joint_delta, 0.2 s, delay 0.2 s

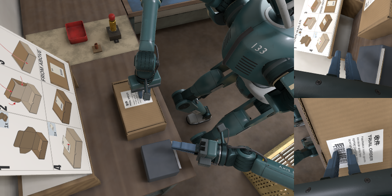R joints 113 12 -120 90 -65 67 -22, 465 -27 836, 0 0 -100, 100 -2 0, 18. L joints 88 89 -114 137 -47 -21 -144, 442 223 907, 84 -52 -12, -14 0 -99, 12. Torso joints 264. Base. Camera 622 376 1591, -19 -44 -88, -94 33 4

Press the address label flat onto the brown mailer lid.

R565501546441571596449549 L501500501501507502495552 T499 B500500500
